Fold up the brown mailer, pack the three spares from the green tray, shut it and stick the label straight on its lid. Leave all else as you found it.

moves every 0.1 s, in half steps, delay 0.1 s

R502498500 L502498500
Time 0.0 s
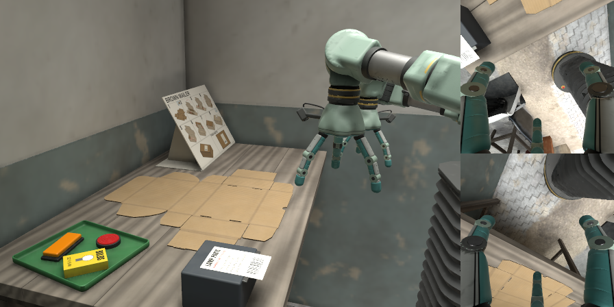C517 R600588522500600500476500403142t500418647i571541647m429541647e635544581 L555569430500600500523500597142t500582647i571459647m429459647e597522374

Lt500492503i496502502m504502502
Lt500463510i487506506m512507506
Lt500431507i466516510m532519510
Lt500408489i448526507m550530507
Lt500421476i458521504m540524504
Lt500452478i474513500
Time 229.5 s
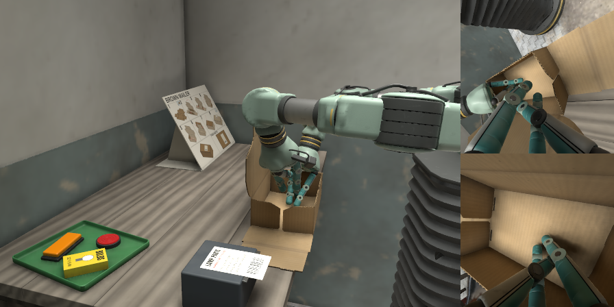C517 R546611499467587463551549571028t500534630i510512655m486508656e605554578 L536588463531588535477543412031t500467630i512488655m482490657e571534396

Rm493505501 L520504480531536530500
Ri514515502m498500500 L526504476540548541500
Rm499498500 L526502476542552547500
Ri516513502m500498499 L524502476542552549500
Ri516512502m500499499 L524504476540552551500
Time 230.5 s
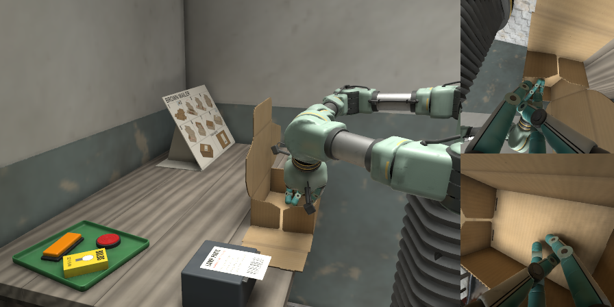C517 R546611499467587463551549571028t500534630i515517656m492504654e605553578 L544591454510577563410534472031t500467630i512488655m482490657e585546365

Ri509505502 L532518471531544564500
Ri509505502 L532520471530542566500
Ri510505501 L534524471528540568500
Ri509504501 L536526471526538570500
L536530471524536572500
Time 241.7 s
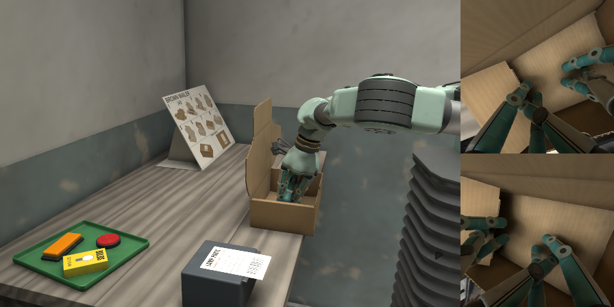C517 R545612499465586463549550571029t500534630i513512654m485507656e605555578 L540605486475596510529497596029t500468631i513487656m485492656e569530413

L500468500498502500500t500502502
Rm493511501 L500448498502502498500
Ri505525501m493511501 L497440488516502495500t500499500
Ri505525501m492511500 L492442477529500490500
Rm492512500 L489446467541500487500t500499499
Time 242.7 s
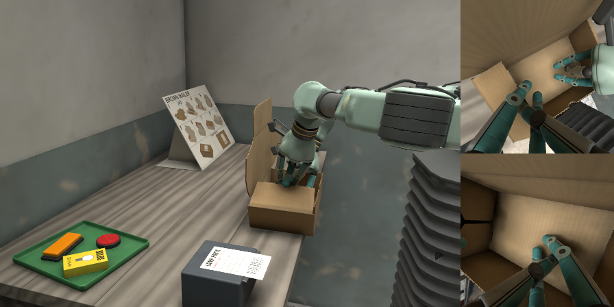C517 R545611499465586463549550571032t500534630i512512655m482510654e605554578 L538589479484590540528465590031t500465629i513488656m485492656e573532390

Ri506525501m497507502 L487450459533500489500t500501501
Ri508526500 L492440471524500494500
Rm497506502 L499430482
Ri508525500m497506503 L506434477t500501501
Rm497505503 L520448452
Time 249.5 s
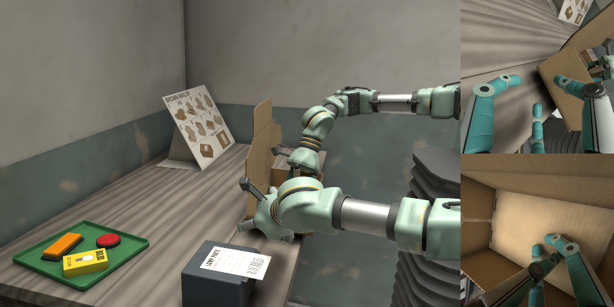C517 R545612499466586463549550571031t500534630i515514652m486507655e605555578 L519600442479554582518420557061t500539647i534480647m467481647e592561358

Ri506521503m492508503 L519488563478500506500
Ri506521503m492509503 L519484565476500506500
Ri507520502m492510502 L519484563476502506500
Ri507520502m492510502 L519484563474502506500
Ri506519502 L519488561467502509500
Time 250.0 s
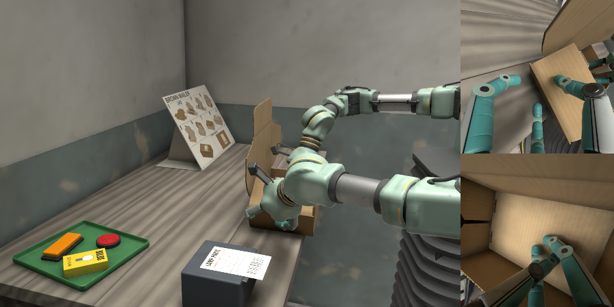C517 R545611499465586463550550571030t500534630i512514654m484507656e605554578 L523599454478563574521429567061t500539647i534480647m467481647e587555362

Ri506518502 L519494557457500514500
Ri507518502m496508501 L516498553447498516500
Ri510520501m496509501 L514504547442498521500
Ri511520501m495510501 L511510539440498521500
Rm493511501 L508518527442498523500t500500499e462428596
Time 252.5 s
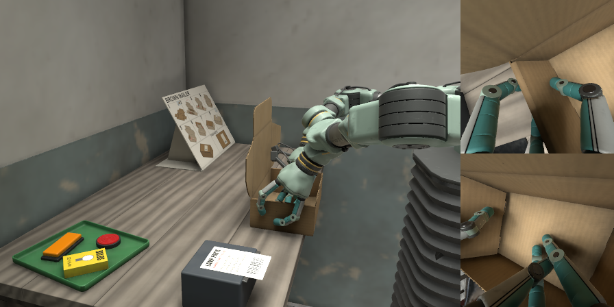C517 R545611499465586463550550571029t500534630i512512656m485508656e605554578 L527608467450585515529500596037t500531645i520487645m480486644e572532394

Ri514518499 Lt500494499i493507498m505506499
Ri511517500 Lt500494499i493507498
L502506504t500497500i496505499m502504500
Ri507515502m491512502 Lt500500501i499503500m499502501
L502504504500502500500
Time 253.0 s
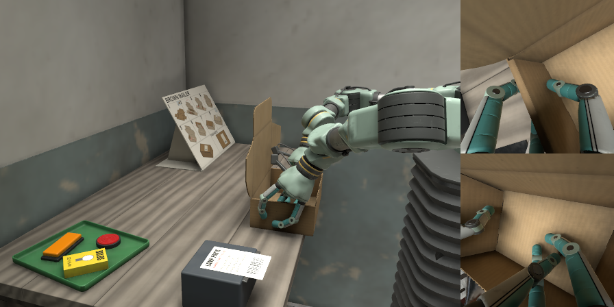C517 R546612499466587463550550571032t500534630i517514653m487507655e605555578 L527610466449585515529500596028t500526645i516489645m483488644e572533394

Ri506515503 Lt500494498i491508495m507507497
Ri506515503m491512502 L500504502t500489496i486511492m511510494
Ri506514503 L500504500t500486495i484513491m513511493
Ri506514503 L500502500t500486495m513511493
Rm494511502 L500500498t500485494i487513492m512512493
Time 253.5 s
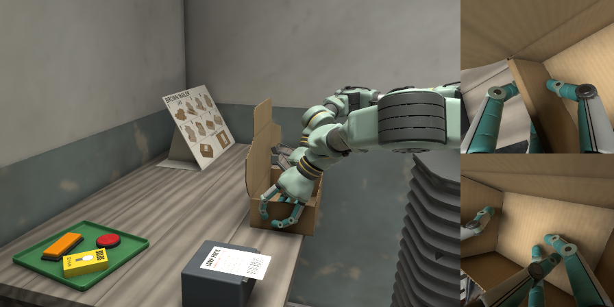C517 R545612499466587463550550571032t500534630i514514653m484507655e605554578 L527610466449585515529500596024t500526645i513489644m486489644e572533394

Ri507514503m494512502 L500498498t500484494i487514492
L500496498t500483493i487514491m511513492
Ri508514503 L500494498t500482492i487515490m512513492
Ri511515503m496512502 Lt500482492i486515489m512513491
Ri510514502 L500492498t500481491i486516489m512514491
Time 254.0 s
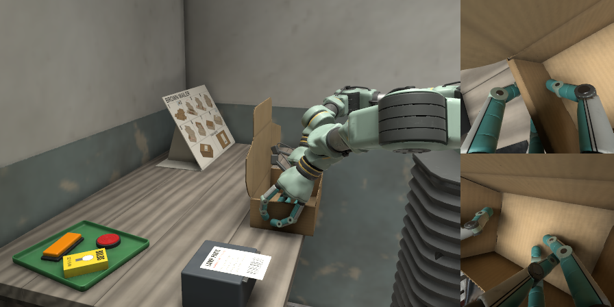C517 R545611499465587464550550571031t500534630i512513655m482508655e605554578 L527610466450585516530500595020t500525645i511490644m489490644e572533393

Ri510514502m496512502 L500490498t500480490i486517488m512514490
Rm495513501 L500488498
Ri510513502m497512501 L500486500t500479489m512514490
R506534498m496513501 L500484500t500477489i486517488m513514490
Ri512514502
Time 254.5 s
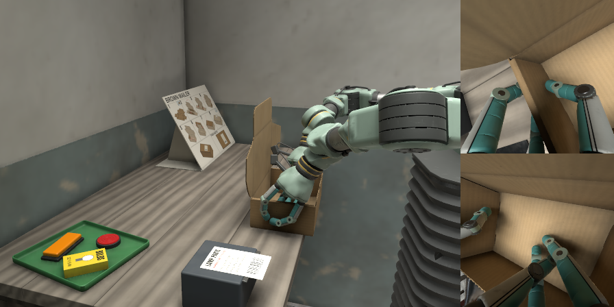C517 R545611499466587464550550571030t500534630i511513655m484508656e605554578 L527609465450585515530500595014t500522644i508493643m491493642e572532393

Ri511513502m502510500 L502484502
Ri512513502m496513501 Lt500485493i487514489m512511492
Rm501509500
Ri512513502 Lt500484492m513511491
Rm494513501 Lt500483491i486515488m514512490
Rm492513501
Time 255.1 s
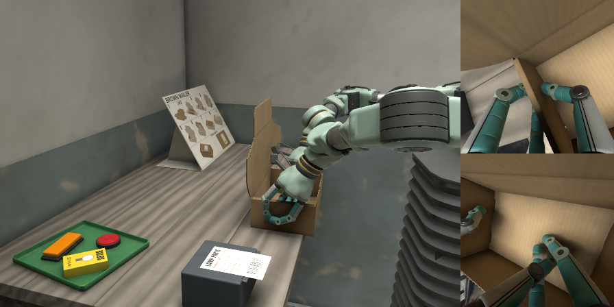C517 R545611499466587464550549571028t500534630i512512655m488509655e605554578 L527609465450585515530501596005t500515643i506495643m493495643e572532393

Rm491512501 Lt500482490i485516487
Ri512513502m490512500 Li485516486m515513488
Ri513513502
Rm489511500 L500492504
Rm489511501 L500498504
Ri511512502m486513502 L500504504
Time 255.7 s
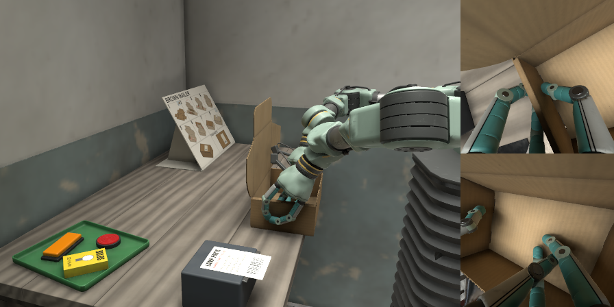C517 R545611499466587464550549571031t500534630i512512655m484510654e605554578 L527609465450585515530501596004t500515643i505495644m493495643e572532393

Ri511512503m493509502 L502510504
Ri510512503m493508503 L500518502
L500524502
Ri513513502m493507503 L500528502i485517486m514513490
Ri514514502 L500532502
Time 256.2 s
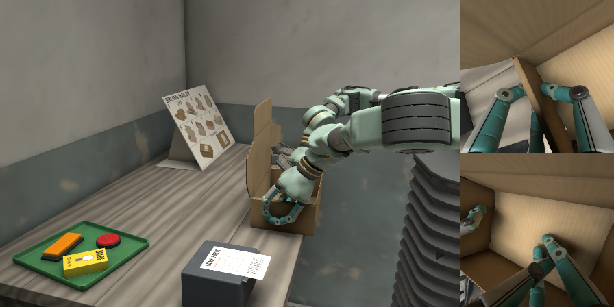C517 R545611499465587464550549571030t500534630i512511656m485510654e605554578 L527609465448584516530500596004t500515643i506495643m494495643e572533392

Ri514515502m492506503 L500536502t500485493i480513484m518512486
Ri512514502 L500540502
Ri513515502m487507503 L500542502
Ri513516502m489506503 L500544500
Rm489506503 L500544500
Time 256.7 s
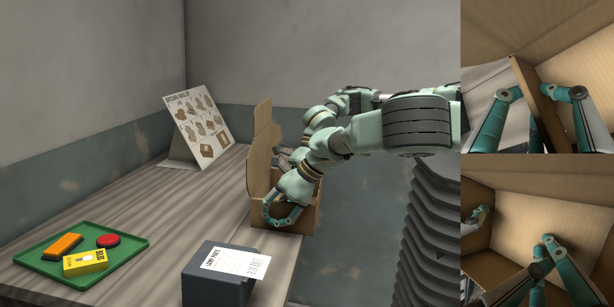C517 R546611499466587464550550571029t500534630i513511656m487509654e605554578 L527611465448584516530500596004t500513643i506494643m496494642e572535393

Ri513517502m489505503 L502546500
L500544500
Ri512517501m488505502 L502536500
Ri513518501
Ri512517501
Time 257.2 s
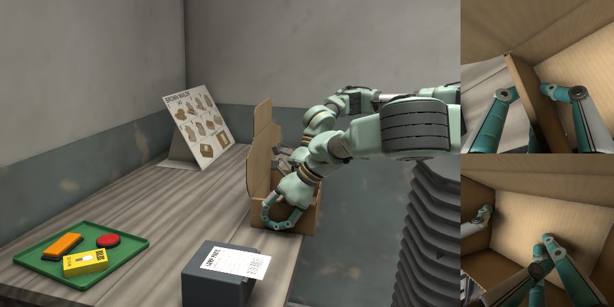C517 R546611499466587464550550571029t500534630i513511656m487509655e605554578 L526613465448584516530500596004t500513642i506494644m497494642e572536393

Ri512518501m489504503
Ri513518501m488505503
Rm488505503 Lt500488494i482513486m514512489
Ri513519501 L502524500t500495498i492506495m506505496
Rm487506502 L500516500498498496500t500501500i500500501m499500500
L500506500t500502500i501499500m498499500
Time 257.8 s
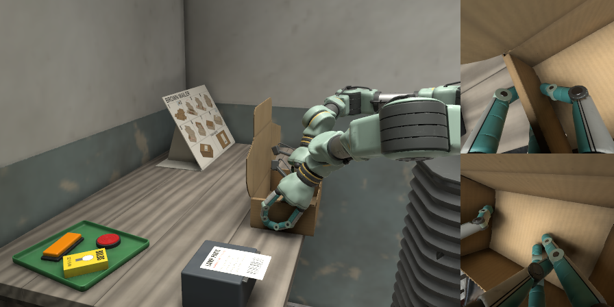C517 R546612499466587463550550571028t500534630i512511656m486507655e605555578 L527613465448584516530500596004t500513643i507493644m497493642e572536393

Ri514519501m487506502 L500494500t500503500i502499500m497499500
Ri515519501m488506502 L500486502t500504500i503499499m497499500
Ri516519500m487507502 L502486502t500511502i512495501m488495502
L502486502t500511503i516494502m483495503
Ri515519500m487508502 L502488504t500507503i517494502m483495503
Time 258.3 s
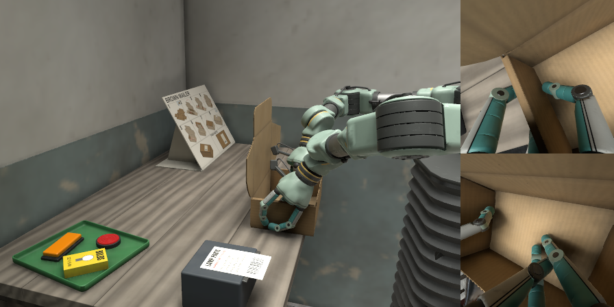C517 R545611500466587463550550571028t500534630i511511655m485507656e605554578 L526613465449585515529500596016t500519643i511490644m491490643e571535393

Ri516520500 L500486504i508498501m491498502
Ri511517501m486510502 L500484504i501500501
Ri510517502m485511502 L500486502
Ri509516503m484512502
Rm487512502
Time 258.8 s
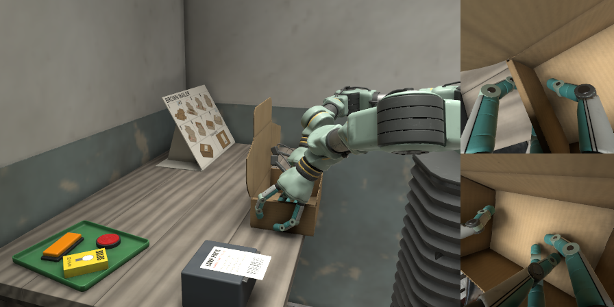C517 R545612499466587463550550571031t500534630i515514652m486505655e605555578 L527610466449585515529500596039t500527646i524486647m476486646e572533394

Ri509515504m487512502
Rm487513502
hold
Ri510515504m487514501
Rm488515501
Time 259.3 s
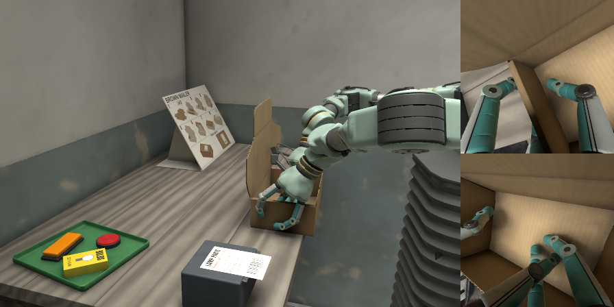C517 R545612499466586463550550571030t500534630i513513653m484505656e605554578 L527609466449585515529500596038t500527646i523486647m476486646e572533394

Ri510514504m488515501 L500500496
Ri514516503m490515500
Ri512515503m489516500 L498502496
Ri512515502m487516500
Rm490514500
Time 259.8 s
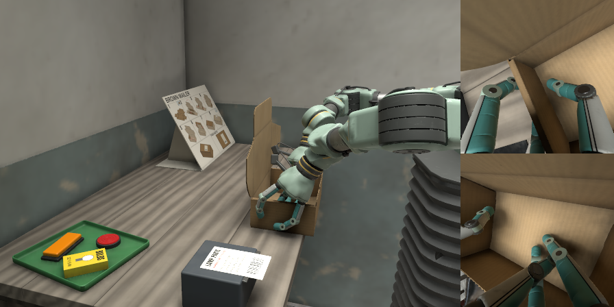C517 R545611499466587464550550571032t500534630i512513656m482509655e605554578 L527609466449585515529500596038t500527646i523486647m476486646e572533393

Ri513515502 L500500500
Rm493512501
Rm494511502 L500492500
Rm495511503 L500476500
Rm496510503 L500458500
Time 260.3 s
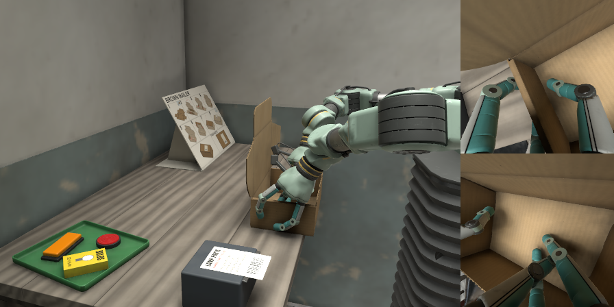C517 R545611499465587464550550571034t500534630i512513656m479511654e605554578 L527610466449585515529500596038t500527646i523486647m476486646e572533393

Ri513515502m496510503 L500446502
Rm495510502 L502440496500500498500
Ri512515501m495509502 L507436485500500494500e515450489
Ri512515501m495509502 L512428473497500490500e522446474
Ri510514501m496509502 L515424465497500488500e526442472
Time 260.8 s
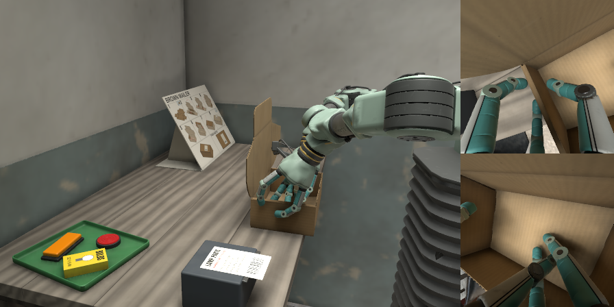C517 R546611499466587463550550571033t500534630i514512656m482510655e605554578 L527600465450585515529500596038t500527646i523486647m476486646e573527392

L515430467497500488500
Rm496509502 L510454477
Ri507514502m496509502
Rm496509502
Ri507514502m496509502
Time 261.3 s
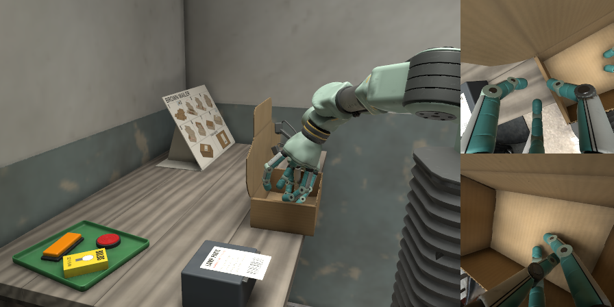C517 R546611499467587463550550571033t500534630i515513655m483509655e605554578 L530588460455588514529500596038t500527646i523486647m476486646e578518387

Ri507514501m494509502
Rm496508502
R502534500i507515501m496508501 L500500500
R504534500 L502500500 B501502499
R508534501i506514501m499507501 L506498501 B503504498
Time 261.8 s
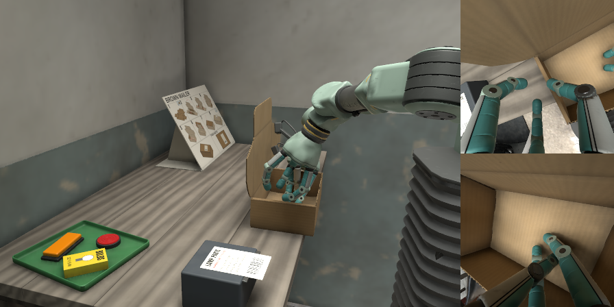C517 R546611499467587463550550571031t500534630i515512655m484508656e605554578 L530588460455588514529500596038t500527646i523486647m476486646e578518387

R512534503i505514501m496509501 L510498503500498500500 B504506497
R512534503500498496500m502506500 L512500503 B505507497
R514534505i507515502m499508501 L516500505 B505508496
R519534506m497510501 L519500506500498500500 B507509495
R521534506500498496500i506515502 L521500508 B507510495
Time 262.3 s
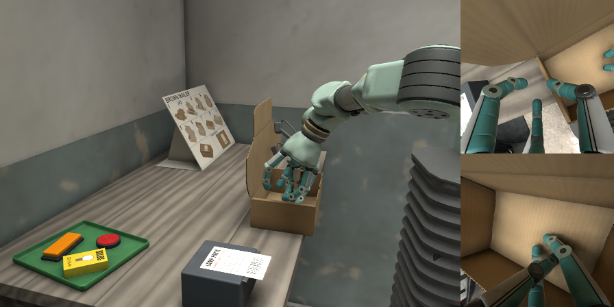C517 R545611499466587463550550571031t500534630i514513655m483508656e605554578 L530587460455588514529500596038t500527646i523486647m476486646e575517386

R523534508500496496500i506514501 L523500508500496500500 B508512494
R525534510i507515501m497510501 L525502508 B509513494
R527534510m498510501 L529500508500496500500 B510514493
R529534510500498496500i507514501m499510500 L529500510 B510514493
R527534510500496496500m499509500 L531500511500496500500 B510514493
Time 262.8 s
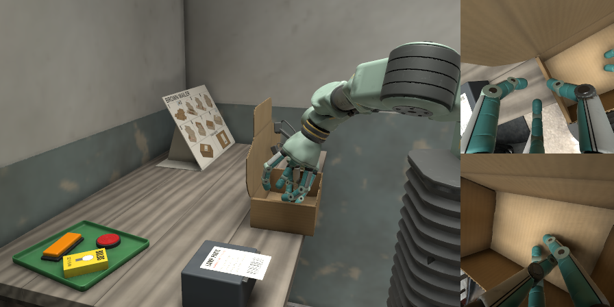C517 R545611499466587463550550571032t500534630i513513655m483509656e604554578 L530588459455588513529500596038t500527646i523486647m476486646e567516385

R529534510m500509500 L531498511 B510514493
R529534510500496498500i505512502m500509501 L531500511500496500500 B510515493
R529534510500496498500i507513502m498510501 L529500510 B510515493
R529534510 L529500508500496498500 B510514493
R527534508500496496500i506512501m501508501 L527500510 B510513493
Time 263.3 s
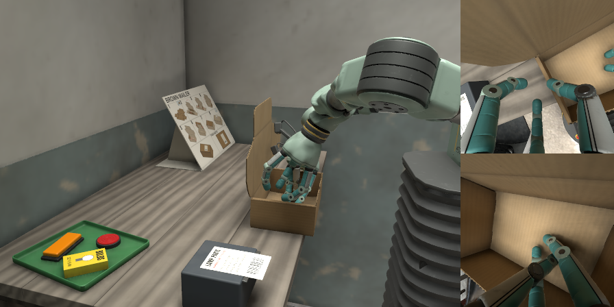C517 R545611499466587463550550571032t500534630i512513655m482509656e605554578 L530588459455588513529500596038t500527646i523486647m476486646e559515384

R525536508i507512501m502507501 L527500512500496500500 B509513494
R525534508m503507501 L525500510 B508512494
R521534506500498496500 L523500506500496500500 B507510495
R518534504i506511502m501509500 L520500504 B507509495
R516534505 L517500507 B506508496
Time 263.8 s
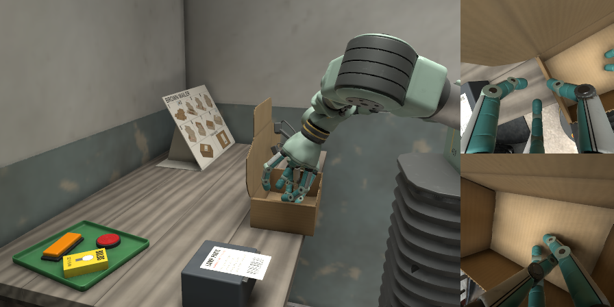C517 R545611499466587464551549571031t500534630i513513655m484508656e605554577 L530588459455588514529500596038t500527646i523486647m476486646e551514385

R514534503498498496500m501509500 L514500505 B504507497
R512534499m502508500 L510500503 B503505498
R512532497498496496500m499509500 L508498501
Ri509513502 L504498502
R505532494498498496500 L502498500500498500500
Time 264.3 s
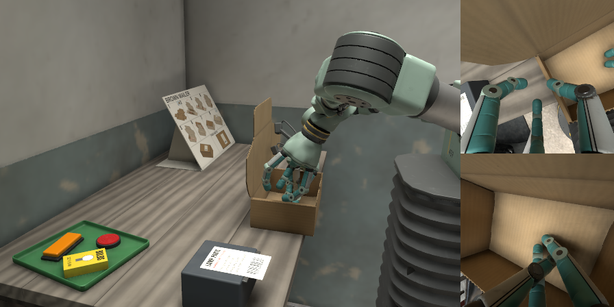C517 R545611500466587464551549571027t500534630i511511655m488508655e606554577 L530588459455588514529500596038t500527646i523486647m476486646e548513385

R505532494i509514502m495508501 L502498500
Rm494508501
Ri509515502m494508501 L498500498
Rm493508500
Rm492508500
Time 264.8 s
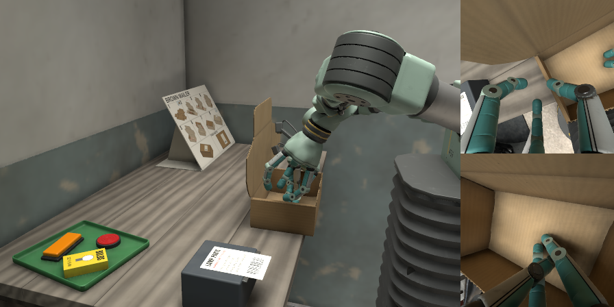C517 R545612500465587464550549571026t500534630i511510655m489508655e606554577 L530587460455588513528500596038t500527646i523486647m476486646e548513386

Ri511517502m491508500
Ri511518502m492507499
Rm492506500
Ri509517502m491506501
Ri513520502m493504502
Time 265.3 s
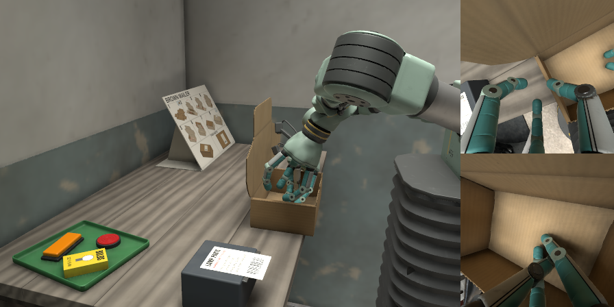C517 R545612500465587464550549571029t500534630i511510655m485511652e606554577 L530588460455588513528500596038t500527646i523486647m476486646e548513386

Rm494503503
R500498498500500500500i510519501
Rm494502503 Lt500495502i499500501m501501502
Ri510519501 Lt500478501i496501505m504503505
Ri509515501m495501502 Lt500458495i492501507m507505508
Rm496500502 Lt500449484i492501507m508505507
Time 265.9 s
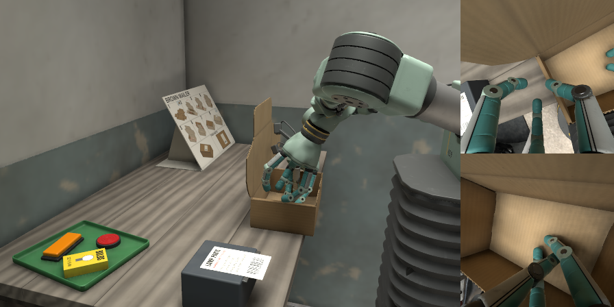C517 R545611499465587464549549572035t500534630i512516655m481512655e606553577 L530588459455588513528500596034t500521648i523486648m477487648e548513386

Ri509512502 Li492501503
Ri508510502m498500501 Lm505503501
Ri508509502m498501501 Lt500493495i495502500m503502500
Ri507508501 Lt500495496
Ri509508501m499501501 L500498498
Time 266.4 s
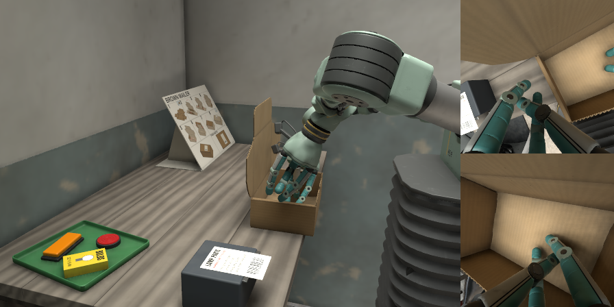C517 R545611499465586464549550571037t500534630i514517656m479511656e606553578 L530588459455588513528500596029t500470632i514487655m484491655e548513386

Ri508507501m501500500 L482474481513502493500
R502506502i509507502m504499500 L460446459529504484500
Ri507505502m502500500 L428436436546508472500
Ri508506502m504500500 L407448423553510467500
Ri508506501m503499499 L390468435557510467500
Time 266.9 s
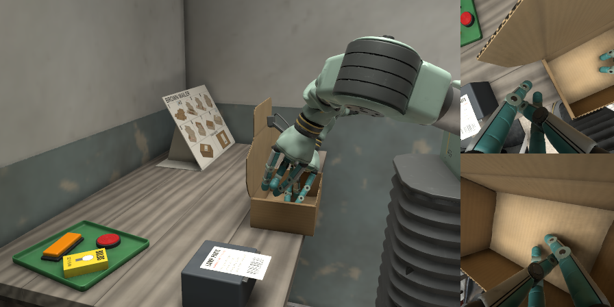C517 R545611500465586464549550571034t500534630i514515656m481509657e606554578 L525582455462589524530487595030t500466630i512488655m485492655e551515372

Ri510506501m501500500 L382480460559510467500
Rm501500499 L386486503561510467500
Ri506503501m501500500 L397490545561510467500
Ri507503501 L418498577558510469500
L439508589552508472500
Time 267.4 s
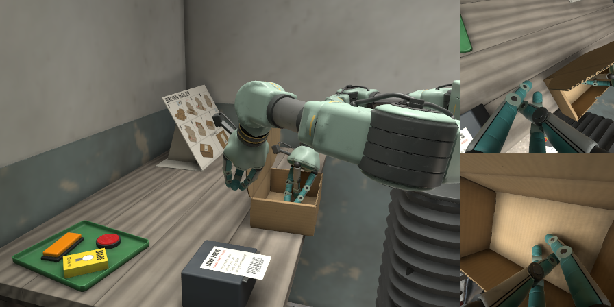C517 R545611500465587465550549571033t500534630i515516656m485508656e606553578 L503577450486578561527443578030t500466629i512488655m485492655e552534357

Ri507502502 L464512571537506481500
Rm499500500 L483508542521502490500
Ri507502502
Rm499500500
Ri509504501m500500499 L504498500
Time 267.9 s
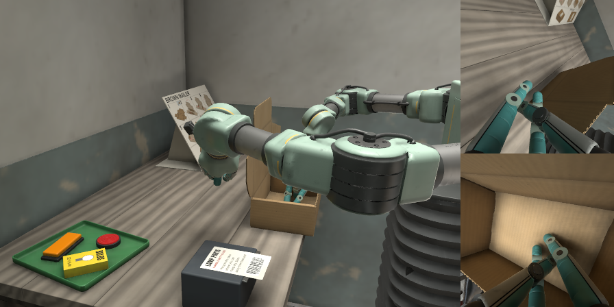C517 R545611500465587465550549571032t500534630i514514656m484508656e606553578 L495578463499562579521423561030t500466629i512488655m485492655e547545367

Ri507503501
R500506500i506503501
R500510500i504503501
R502516500m500500501
R502522500i506504501
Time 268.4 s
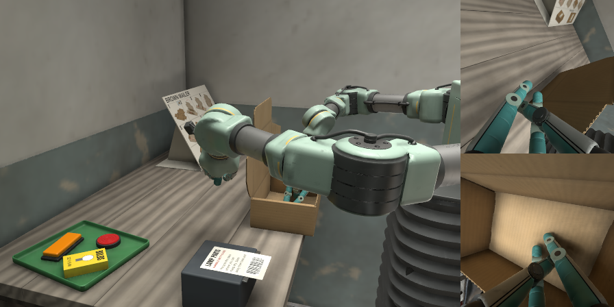C517 R545611500465587465550549571031t500534630i515513656m485508655e606554578 L495578463498561579521423560030t500466629i512488655m485492655e547545367

R502526498i506505501
Rm499502500
Ri506508501m502501499
Ri505508500m502502499
Ri503509500m499505500
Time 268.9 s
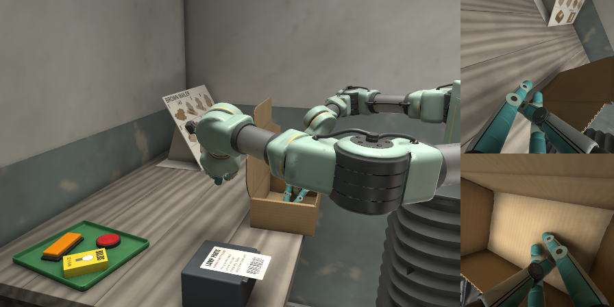C517 R545612500464586465549550571029t500534630i515509656m485505655e607554578 L496578463498562579521423560030t500466629i512488655m485492655e547545367

Rm498505501
Ri502510501m497506502
Ri501510501m496506502
Ri501510501m496507502
Ri500511501m495507502 L502496500
hold
Ri499512501m494508502
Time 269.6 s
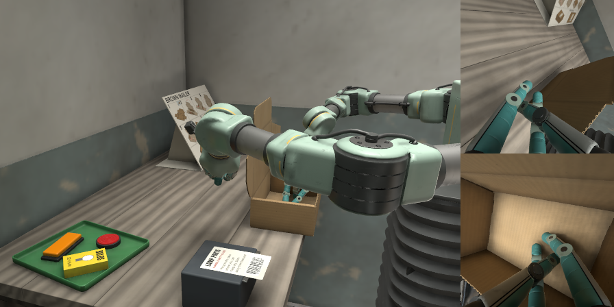C517 R545612500464586465549550572027t500534630i515509654m488505654e607554578 L496578463498562579521423560030t500466629i512488655m485492655e547545367

Ri498512501m493508502
Ri498512501m493508502
Ri497512501
Ri497513501 L502498498
L519498490500502498500
Ri500514501 L544500478
Ri498513500m495508502 L566500468500504498500
